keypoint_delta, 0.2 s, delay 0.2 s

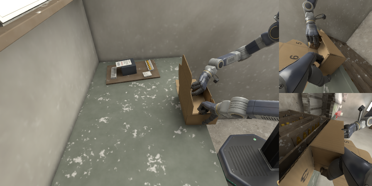R 246 681 802, -88 47 1, -1 0 -100, 26, tips 15 27 124, 24 67 126, 6 67 125, -10 41 65, -22 39 59. L 266 679 577, -42 90 3, -2 2 -100, 26, tips 15 -26 125, 24 -67 125, 6 -67 125, -10 -40 67, -22 -39 59. Base. Camera 1575, -5 64 77, 100 9 0

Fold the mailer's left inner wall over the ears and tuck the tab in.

R504495500500499510499499491t500493500i500507499m500507500r500499501l500500500 L499502501502501504502501495t500500500i500500500m500501500r499499504l500500500 B500500500
